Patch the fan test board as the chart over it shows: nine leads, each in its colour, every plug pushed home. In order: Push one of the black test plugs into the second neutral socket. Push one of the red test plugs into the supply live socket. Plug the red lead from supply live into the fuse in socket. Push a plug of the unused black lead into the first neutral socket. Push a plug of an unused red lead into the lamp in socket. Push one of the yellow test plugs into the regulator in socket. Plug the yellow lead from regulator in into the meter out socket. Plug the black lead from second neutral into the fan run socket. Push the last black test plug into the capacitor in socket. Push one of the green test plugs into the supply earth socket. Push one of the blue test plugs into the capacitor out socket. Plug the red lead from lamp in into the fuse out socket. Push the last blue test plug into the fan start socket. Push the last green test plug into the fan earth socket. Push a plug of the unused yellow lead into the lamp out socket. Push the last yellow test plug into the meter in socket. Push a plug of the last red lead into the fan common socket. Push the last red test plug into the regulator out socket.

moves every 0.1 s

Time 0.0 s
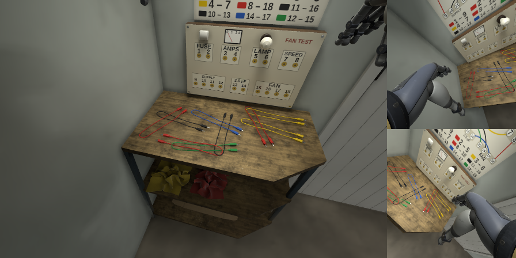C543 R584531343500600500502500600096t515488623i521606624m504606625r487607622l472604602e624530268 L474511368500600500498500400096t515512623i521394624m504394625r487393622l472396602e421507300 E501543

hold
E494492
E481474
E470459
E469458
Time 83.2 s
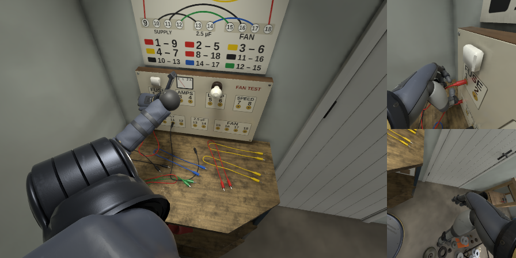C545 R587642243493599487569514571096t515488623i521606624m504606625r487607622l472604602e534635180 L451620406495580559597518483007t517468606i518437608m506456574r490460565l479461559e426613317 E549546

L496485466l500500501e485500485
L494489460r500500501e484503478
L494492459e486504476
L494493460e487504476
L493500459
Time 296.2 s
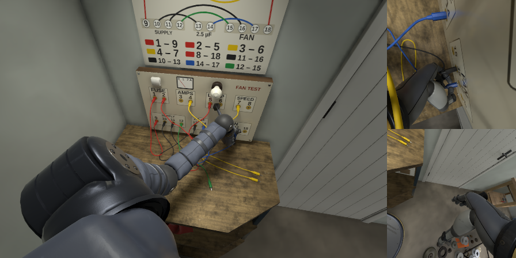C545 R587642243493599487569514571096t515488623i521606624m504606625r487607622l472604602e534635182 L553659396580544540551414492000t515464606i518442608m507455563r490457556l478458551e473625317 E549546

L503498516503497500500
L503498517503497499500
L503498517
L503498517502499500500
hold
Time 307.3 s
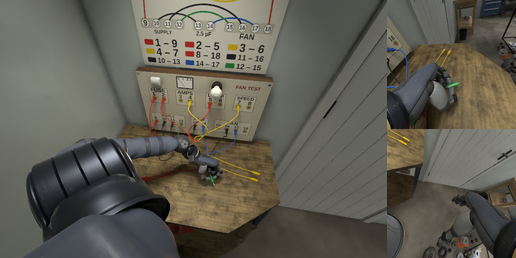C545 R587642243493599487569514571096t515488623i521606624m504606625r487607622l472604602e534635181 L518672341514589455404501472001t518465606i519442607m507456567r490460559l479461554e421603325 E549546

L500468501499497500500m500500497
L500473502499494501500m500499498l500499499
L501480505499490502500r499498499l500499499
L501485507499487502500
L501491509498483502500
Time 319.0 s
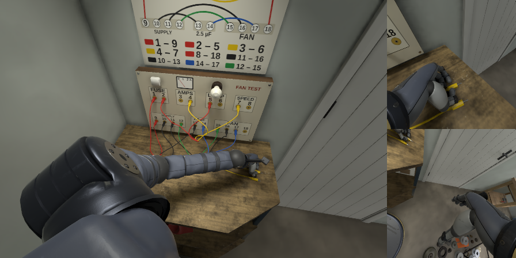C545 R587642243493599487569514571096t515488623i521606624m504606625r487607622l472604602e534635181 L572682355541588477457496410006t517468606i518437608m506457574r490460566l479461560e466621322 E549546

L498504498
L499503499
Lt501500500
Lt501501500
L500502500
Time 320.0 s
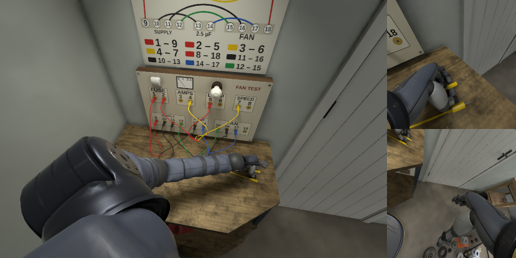C545 R587642243493599487569514571096t515488623i521606624m504606625r487607622l472604602e534635181 L572683355543588480457500410006t518468606i518438607m506457574r490460566l479461560e465623321 E549546

hold
L499501500500496500500t500496500i501505500
L499500500500492500500
hold
L501501499500498500500t500501500i499500500
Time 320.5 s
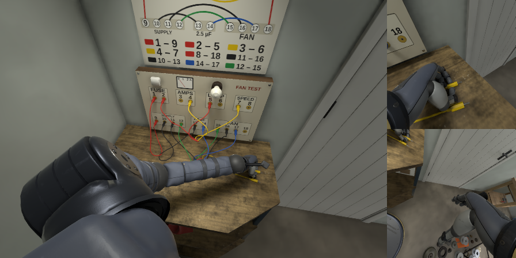C545 R587642243493599487569514571096t515488623i521606624m504606625r487607622l472604602e534635181 L572683355544588483463500407002t518466606i519441608m506456574r490460566l479461560e465624318 E549546

Lt500498498i500503498m500500499r500500499l500500499
Lt501495497i501506496m500500497r500500497l500500497
L500501500t501492496i502508496
L500498500m500500497r500500497l501500497
L500485500m500500497r500500497l501499497
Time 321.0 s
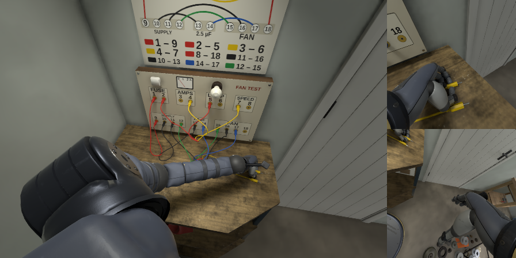C545 R587642243493599487569514571096t515488623i521606624m504606625r487607622l472604602e534635181 L572683355544588483464500407001t518465605i519443607m506456571r490460563l479461557e466625317 E549546

L500470500t500495499i500504499m500500497r500500497
L500463501t500498500i500503500m500500497r500500497l500500498e492493512
L500463500i500503499m500500497r500500497l500500498e494492513
L500465500499499500500m500500497r500499498e496492511
L500467500m500500497l500499499
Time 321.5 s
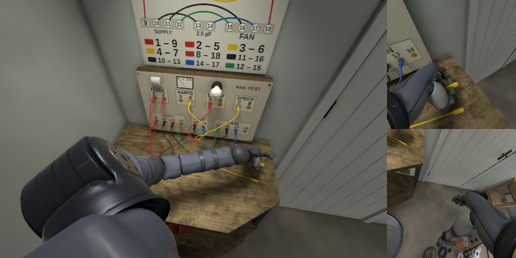C545 R587642243493599487569514571096t515488623i521606624m504606625r487607622l472604602e534635181 L572665355544588483464500407002t518466606i519442608m506456566r491460559l479460553e462621322 E549546

L498472500497497501500
L495478500495494502500t500496498i500504498m500499499r499499499l500499499
L490483500492491502500
L485487500489488502500
L480492501486484501500
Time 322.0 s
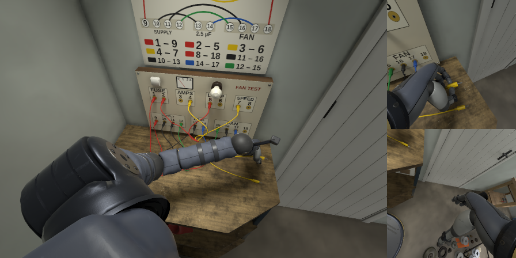C545 R587642243493599487569514571096t515488623i521606624m504606625r487607622l472604602e534635181 L569655355544587479475490404002t517466606i518442608m506456564r490459558l479459552e461620324 E549546

L476494502484481501500
L473492502482479501500
L471488503481478500500t501495498i501505498r500499499
L472484504480478498500t501494498m500500499e489500498
L473480505480478496500t501493497i501506497l500499499
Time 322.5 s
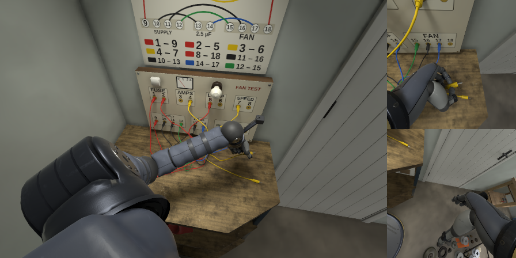C545 R587642243493599487569514571096t515488623i521606624m504606625r487607622l472604602e534635181 L554648356555578470514456411002t517466606i519443608m506455564r490458557l479459552e457621322 E549546

L475475506481478495500t501492497i501507497r500499499
L477472506481478493500t502492496i502508496
L479470507482478491500
L480470507483478490500t502492496
L480470507484478489500
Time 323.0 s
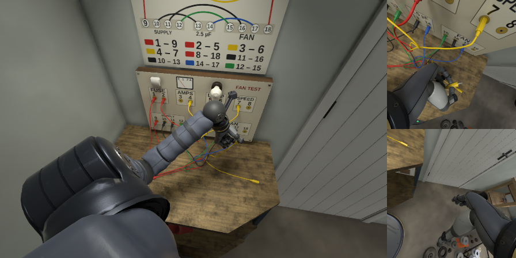C545 R587642243493599487569514571096t515488623i521606624m504606625r487607622l472604602e534635181 L543634360575560473535429439001t518465606i520443608m506455563r490457556l478458551e454623319 E549546

L480469507485478488500
L481472509486478487500
L482475512487478485500
L483479516488478484500t501493497i500507496m500499499
L485484520490478484500t501496498i500505497r500499499
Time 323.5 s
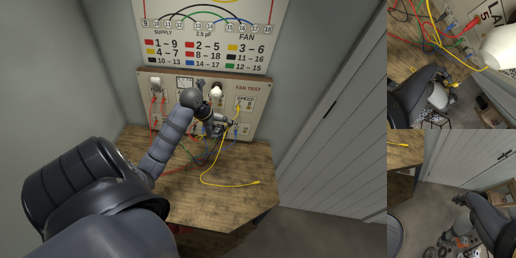C545 R587642243493599487569514571096t515488623i521606624m504606625r487607622l472604602e534635181 L533618367595531498530407479001t518465606i520443608m506455563r490457556l478458551e456627312 E549546

L487490523492479485500i500504498
L490496525493482486500m500501501r499500500
L493502527495485488500t501496498r500501501
L496506528496488490500i500504498l500501501e507503496
L499509527497491493500
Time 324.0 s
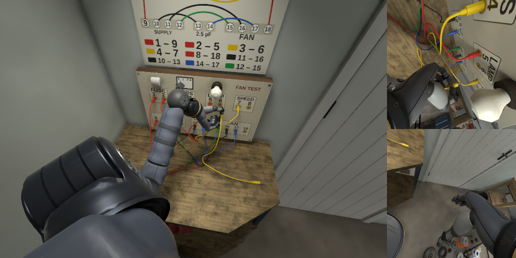C545 R587642243493599487569514571096t515488623i521606624m504606625r487607622l472604602e534635181 L528615382596510526511401497002t518466606i519443608m506456563r490458557l478458551e461630307 E549546

L500511525498494495500
L502511523m500500501
L503510520l501500500
L502506513t500496498
L501502506
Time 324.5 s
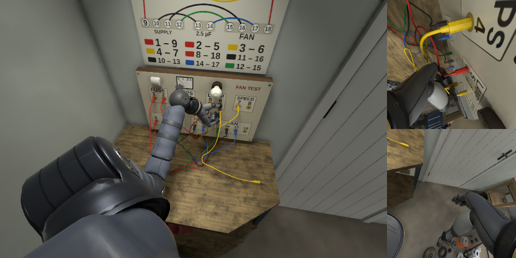C545 R587642243493599487569514571096t515488623i521606624m504606625r487607622l472604602e534635181 L529620393595506530506400499002t518466606i518443608m506456564r490458557l478459552e463628310 E549546

hold
L500500500
L500500500500499500500
hold
hold
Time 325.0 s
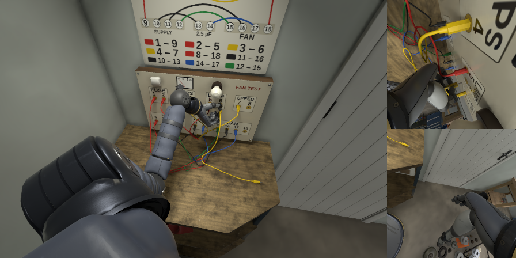C545 R587642243493599487569514571096t515488623i521606624m504606625r487607622l472604602e534635181 L529620393595506531506400499002t518466606i518443608m506456564r490458557l479459552e464628310 E549546

hold
hold
L499500503t500495498i501505498
L498500507t500493497i501506497m500500499
L499500507r500499499
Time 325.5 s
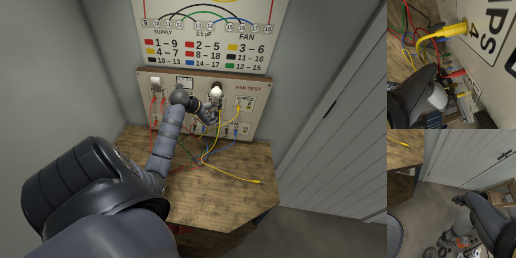C545 R587642243493599487569514571096t515488623i521606624m504606625r487607622l472604602e534635181 L529620395595506531506400499001t517465606i518443608m506456564r490458557l479459552e464628311 E549546

L500500505m500499499l500499499
L501499504
L500499504
hold
L500500502
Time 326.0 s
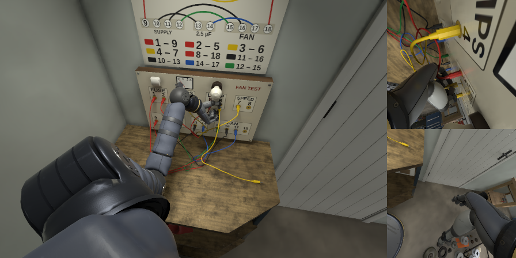C545 R587642243493599487569514571096t515488623i521606624m504606625r487607622l472604602e534635181 L529620397595506531506400499002t517465606i518443608m506455563r490457556l478458551e464627313 E549546

L500499503
L500499503
L500499504501499500500t501493497i501507496
L501499505501498500500t502491496i502509495
L501500504500498500500t502490495i502510495
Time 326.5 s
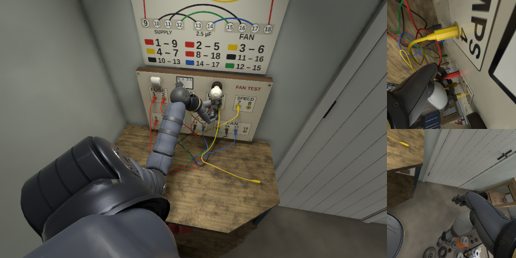C545 R587642243493599487569514571096t515488623i521606624m504606625r487607622l472604602e534635181 L529620399594506533506400499001t517465606i519443608m506455563r490457556l478458551e464627313 E549546

L501500504t502489494i502511494
Lt502487494i502512493
Lt502486493i503513492
hold
Li503514492
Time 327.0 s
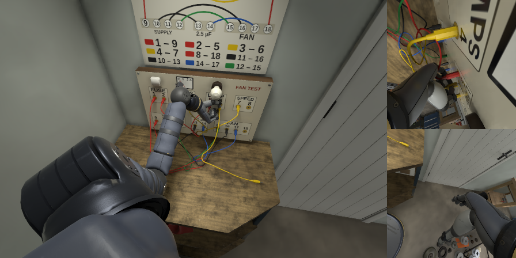C545 R587642243493599487569514571096t515488623i521606624m504606625r487607622l472604602e534635181 L529620399594506534506400499001t517464606i518443608m506455563r490457556l478458551e465627313 E549546

L500500502500499500500t503484491i504516490
L500500505501498500500t504478486i505521485
L501500507501497500500t504477485i505522484
L502499510500496500500
L502499512500496500500
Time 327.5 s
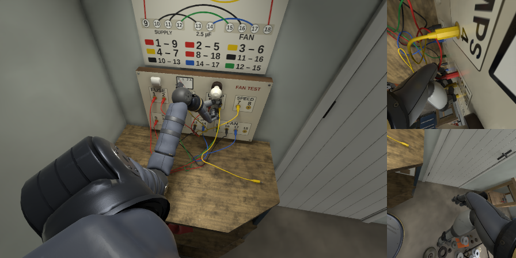C545 R587642243493599487569514571096t515488623i521606624m504606625r487607622l472604602e534635182 L529620401592506538507400500000t515464605i518442608m506455563r490457556l478458551e466627314 E549546

L502500513501496500500
L501500513501496500500
L501500512501497500500
hold
hold
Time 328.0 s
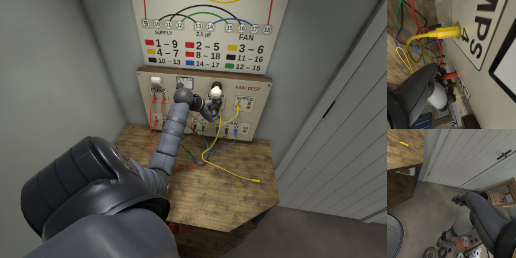C545 R587642244493599487569514571096t515488623i521606624m504606625r487607622l472604602e534635182 L530620403591506542507400500000t515464605i518442608m506455563r490457556l478458551e467627314 E549546

hold
L501500512
L500500509t506480487i505521485
L500500503t504489494i502512492m500501504r500502504l500500502
L497500495t503501500i500500498m500501508r500504506l501503505
L492499486500501501500t503505502i500495500m500502509r500502505l501503507
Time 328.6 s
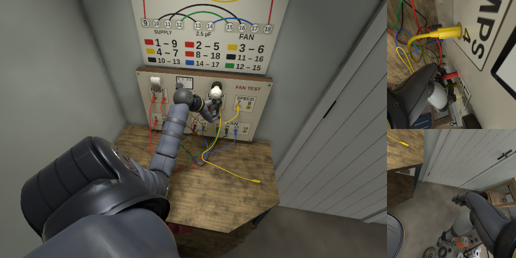C545 R587642243493599487569514571096t515488623i521606624m504606625r487607622l472604602e534635181 L529620401590506542507400499000t515464605i518442608m506456565r490458558l478458552e467628311 E549546

L488497476t502505502m500500507r500501503
L486495467t500505501i499495501m500501503r500500502l500500504
L486493463t500501500i500498500m500500502r500500502l500500502
L487492461i499500500r500500502e485509472
L487492460i500501500r500500502e475506474
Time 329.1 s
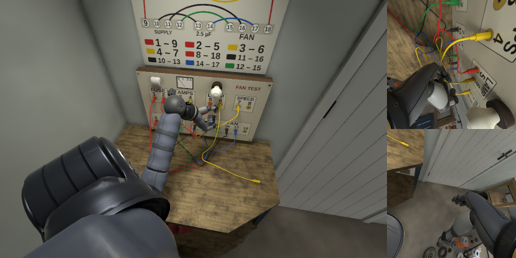C545 R587642243493599487569514571096t515488623i521606624m504606625r487607622l472604602e534635181 L522617384591507542508400499007t518469607i518437608m506457574r490460564l479461559e460632300 E549546

L487491459r500500502e469504475
L495496463501505504500e474501485
L509506472503514511500
L520514480505521517500
L524516484506523519500
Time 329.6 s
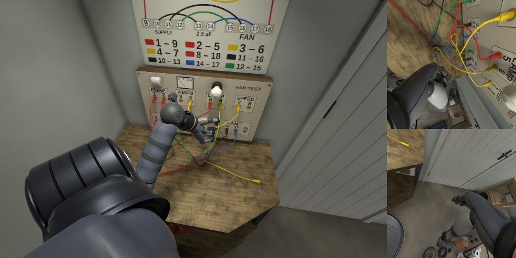C545 R587642243493599487569514571096t515488623i521606624m504606625r487607622l472604602e534635181 L523618366595518527521403493007t518469607i518437608m506457574r490460566l479461559e449632297 E549546

L523516484507522518500
L523515482508522518500
L523515481509522517500
L522516482510522517500
L522518484512522516500
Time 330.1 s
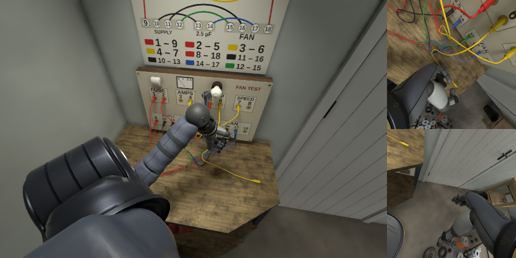C545 R587642243493599487569514571096t515488623i521606624m504606625r487607622l472604602e534635181 L535628355588548494543417464007t518469607i518437608m506457574r490460566l479461559e448627310 E549546

L521519486513522514500
L520521487514522513500
L520522488515522512500
L520524490516522510500
L519526491517522509500
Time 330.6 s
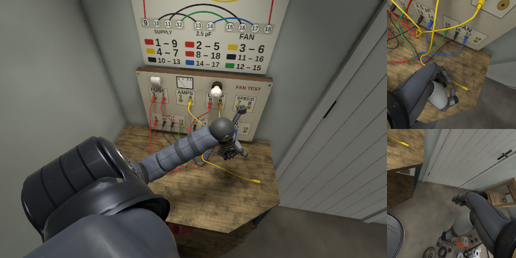C545 R587642243493599487569514571096t515488623i521606624m504606625r487607622l472604602e534635181 L545641348568570478537442428007t518469607i518437608m506457574r490460566l479461559e451623318 E549546

L517527491518522508500
L517527492518522506500
L517528492519521504500
L518528492519521503500
L517528492518521502500
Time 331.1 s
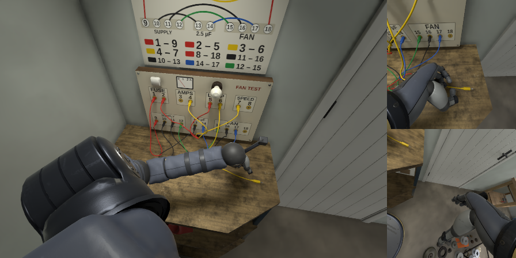C545 R587642243493599487569514571096t515488623i521606624m504606625r487607622l472604602e534635181 L554656344550584481507474404007t518469607i518437608m506457574r490460566l479461559e452623319 E549546

L516528493518520501500
L514530493516517500500
L511531494512513499500
L506525496507509499500
L503515498503504500500
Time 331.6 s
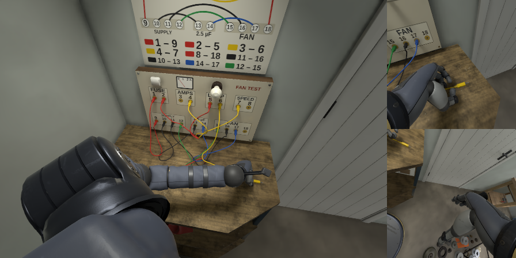C545 R587642243493599487569514571096t515488623i521606624m504606625r487607622l472604602e534635181 L560672341545588489479499402007t518469607i518437608m506457574r490460566l479461559e452624317 E549546

L501506500501501500500
hold
hold
hold
hold
L510508503500501499500
